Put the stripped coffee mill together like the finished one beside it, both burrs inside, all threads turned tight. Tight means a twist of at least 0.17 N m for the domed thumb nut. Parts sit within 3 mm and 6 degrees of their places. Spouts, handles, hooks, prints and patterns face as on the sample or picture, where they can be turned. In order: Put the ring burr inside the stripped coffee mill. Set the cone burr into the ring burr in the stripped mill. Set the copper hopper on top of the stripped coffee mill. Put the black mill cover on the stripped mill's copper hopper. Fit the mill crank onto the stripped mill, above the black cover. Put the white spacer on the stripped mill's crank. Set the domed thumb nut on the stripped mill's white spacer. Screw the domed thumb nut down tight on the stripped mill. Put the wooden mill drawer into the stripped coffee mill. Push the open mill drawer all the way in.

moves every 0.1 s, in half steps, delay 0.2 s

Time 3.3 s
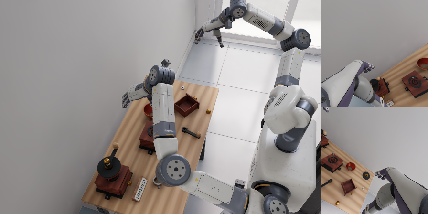C549 R547718536500600500405500533096t515488623i521606624m504606625r487607622l472604602e640712523 L469725451500600500594500467096t515512623i521394624m504394625r487393622l472396602e498710366

hold
R500496500 L500496500
R500484500e500484500 L500484500e500484500
R500470500e500470500 L500468500e500468500
R500456500e500456500 L500454500e500456500
R501446499e500448497 L501446499e503452503
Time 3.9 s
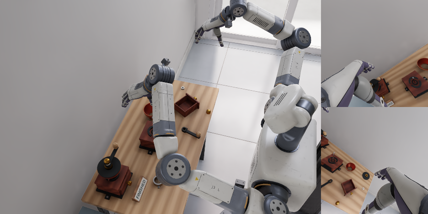C549 R546715536500600500405500533096t515488623i521606624m504606625r487607622l472604602e640708523 L469721451500600500594500467096t515512623i521394624m504394625r487393622l472396602e499706366

R500444500e499446496 L500446500e503450503
R500456500e499456499 L500456500e500456500
R500460500e501460501 L500460500e499458499
R500458500e501458501 L500460500e499458499
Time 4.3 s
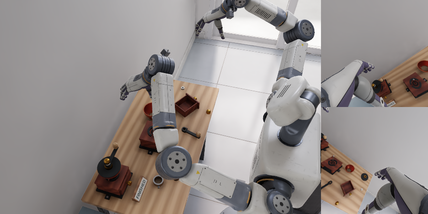C549 R547704536500600500405500533096t515488623i521606624m504606625r487607622l472604602e640698522 L469711451500600500594500467096t515512623i521394624m504394625r487393622l472396602e499696367

R500458500e500456500 L500458500e500456500
R500458500e500458500 L500458500e500458500
R500456500e500458500 L500456500e500458500
R500462500e500462503 L500462500e499460499
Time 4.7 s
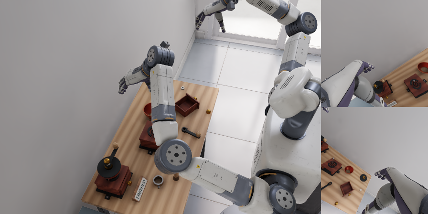C549 R547695536500600500405500533096t515488623i521606624m504606625r487607622l472604602e640689522 L469702451500600500594500467096t515512623i521394624m504394625r487393622l472396602e499687366

R500476500e501474504 L500476500e496468496
hold
hold
L499500501
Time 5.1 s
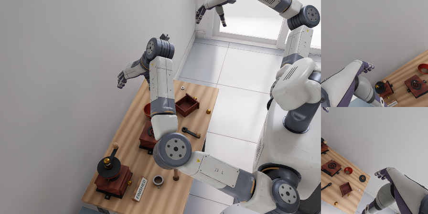C549 R547690536500600500405500533096t515488623i521606624m504606625r487607622l472604602e640683523 L469696451500600500594500467096t515512623i521394624m504394625r487393622l472396602e498681366

hold
hold
B500498501
B500490508
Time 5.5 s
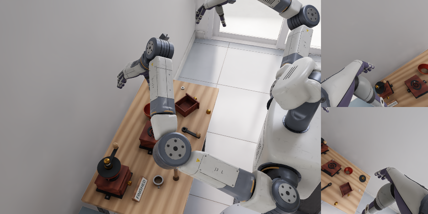C549 R547690536500600500405500533096t515488623i521606624m504606625r487607622l472604602e640683523 L469696451500600500594500467096t515512623i521394624m504394625r487393622l472396602e498681366

B500477518
B500462529
B499450538
B497441544
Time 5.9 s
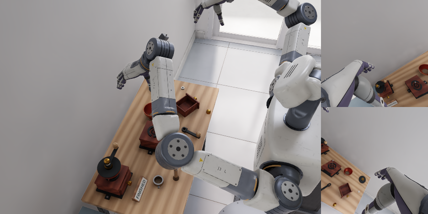C549 R542689539500600501404500528096t515488623i521606624m504606625r487607622l472604602e637683532 L468696451500600501596500472096t515512623i521394624m504394625r487393622l472396602e502681369

B495438546
B493439546
B492446542
B492455536
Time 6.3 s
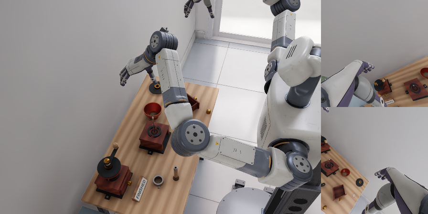C549 R534690554500600500401500517096t515488623i521606624m504606625r487607622l472604602e630683552 L471696457500600500599500483096t515512623i521394624m504394625r487393622l472396602e512681376

B493467526
B496482515
hold
hold
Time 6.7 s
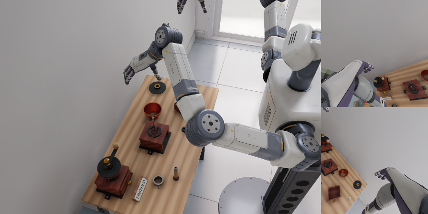C549 R528690562500600500400500507096t515488623i521606624m504606625r487607622l472604602e622683571 L474696460500600500600500492096t515512623i521394624m504394625r487393622l472396602e523681384

hold
hold
hold
hold
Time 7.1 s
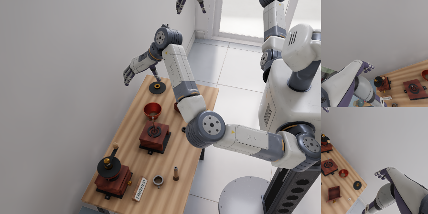C549 R527689560500600500400500507096t515488623i521606624m504606625r487607622l472604602e621683573 L473696458500600500600500493096t515512623i521394624m504394625r487393622l472396602e524681385

hold
hold
hold
Rm500499500
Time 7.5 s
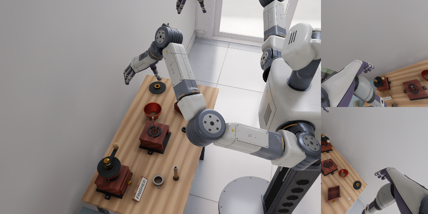C549 R527690562500600500400500507096t515488623i521606624m504606625r487607622l472604602e621683573 L474696459500600500600500493096t515512623i521394624m504394625r487393622l472396602e524681385

Ri498500500m500488501r500494501l500499500
Ri496500500m500457488r500467498l502482507
Ri495500500m502442464r502439474l505451500
Rm502458455r502446453l507438474
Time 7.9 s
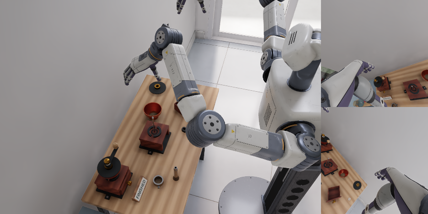C549 R527690562500600500400500507093t515488623i519606624m504587624r487595623l472599605e621683573 L474696459500600500600500493096t515512623i521394624m504394625r487393622l472396602e524681385

Ri498500500m502482466r504471452l505458454
Rr502493474l503487462
Rm500498493r500499492l501500483
Rr500500495l501500494
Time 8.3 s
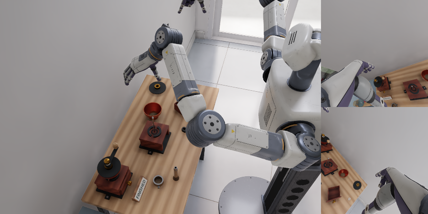C549 R527690561500600500400500507072t515488623i515605624m506544579r490540571l478539566e621683573 L474696459500600500600500493096t515512623i521394624m504394625r487393622l472396602e524681385

R500508497t500510501i500490501m500500497r500501496l500500496
R497522492t500512501i500489501l500500497
R493544482497498500500t500514501i500486501
R490568470t500511500i500494500
